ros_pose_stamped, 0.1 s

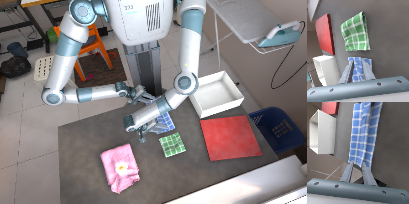R 209 -31 28, -2 65 -76, 2 -76 -65, 32. L 433 -19 28, -2 65 -76, 2 -76 -65, 32. Base. Camera 865 -131 1048, -53 9 -85, 27 96 -7
right_pose: {position: {x: 0.2093, y: -0.0311, z: 0.0281}, orientation: {x: -0.939, y: -0.012, z: 0.005, w: 0.344}}
right_gripper: {position: 0.0323}
left_pose: {position: {x: 0.4326, y: -0.0193, z: 0.0279}, orientation: {x: -0.938, y: -0.012, z: 0.006, w: 0.348}}
left_gripper: {position: 0.0316}
base: {forward: 0.0000, left: 0.0000, turn_left: 0.000}

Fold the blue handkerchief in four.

right_pose: {position: {x: 0.2095, y: -0.0277, z: 0.0295}, orientation: {x: -0.940, y: -0.012, z: 0.004, w: 0.342}}
right_gripper: {position: 0.0379}
left_pose: {position: {x: 0.4323, y: -0.0146, z: 0.0305}, orientation: {x: -0.939, y: -0.013, z: 0.004, w: 0.344}}
left_gripper: {position: 0.0372}
base: {forward: 0.0000, left: -0.0001, turn_left: 0.000}
